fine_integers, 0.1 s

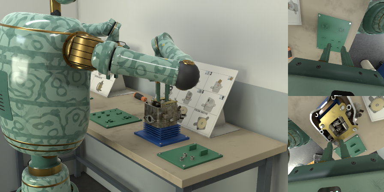R 421 -180 181, 1 0 -100, 91 -42 1, 22. L 394 149 212, 0 1 -100, -100 0 0, 30. Base. Camera -551 -1404 606, 57 78 -26, 81 -58 1
42082,-18027,18065,26401,16958,131,2229,39426,14917,21222,-22151,22200,136,3000,0,0,0

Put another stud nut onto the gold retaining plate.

41845,-18559,19827,25566,18210,120,2229,39409,14921,21237,-22164,22198,115,3000,2,4,3
